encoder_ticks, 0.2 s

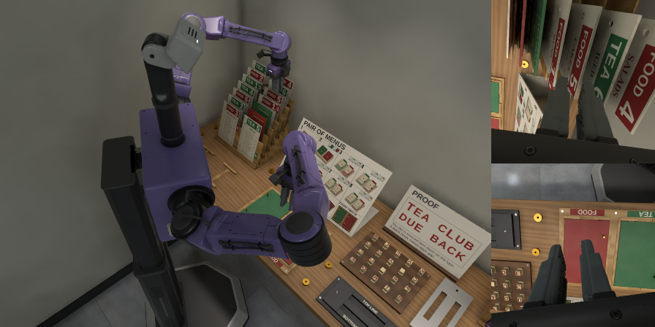R joints 122 40 70 122 -28 -111 72, 360 -136 307, -14 -19 -97, -64 77 -6, 20. L joints 158 46 9 92 -26 -86 -27, 506 435 338, 2 3 -100, 86 50 3, 14. Torso joints 832. Base. Camera 67 -757 1177, 17 68 -72, 97 -24 0
3431,2502,2843,3435,1732,782,2868,20,3840,2574,2153,3091,1755,1074,1746,14,832,0,0,2048

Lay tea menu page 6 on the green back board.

3431,2501,2843,3435,1732,781,2869,20,3753,2568,2190,2917,1862,952,1656,14,832,0,0,2048
